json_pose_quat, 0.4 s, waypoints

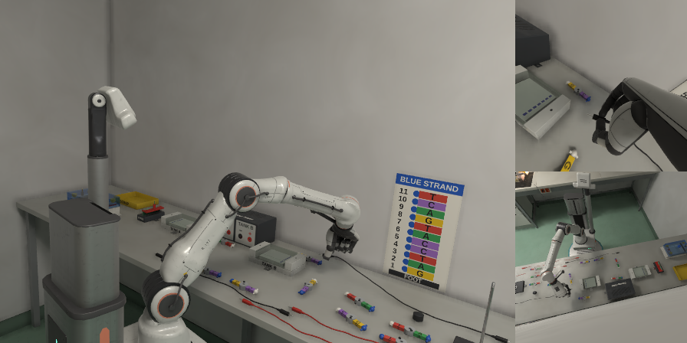R 739 -86 83, -7 22 -97, 95 31 0, 0, tips 24 52 154, 26 78 156, 9 64 89, -14 61 79, -31 60 72. Base. Camera -521 -884 720, 71 68 -21, 70 -71 7
{"arm": {"position": [0.739, -0.086, 0.083], "rotation": [0.093, -0.583, -0.804, -0.068], "gripper": 0.000, "thumb": [0.024, 0.052, 0.154], "index": [0.026, 0.078, 0.156], "middle": [0.009, 0.064, 0.089], "ring": [-0.014, 0.061, 0.079], "little": [-0.031, 0.060, 0.072]}, "base": [0.000, 0.000, 0.000]}

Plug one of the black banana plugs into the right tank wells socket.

{"arm": {"position": [0.789, -0.053, 0.224], "rotation": [-0.058, -0.584, -0.810, 0.023], "thumb": [0.025, 0.063, 0.149], "index": [0.028, 0.067, 0.150], "ring": [-0.015, 0.062, 0.079]}}
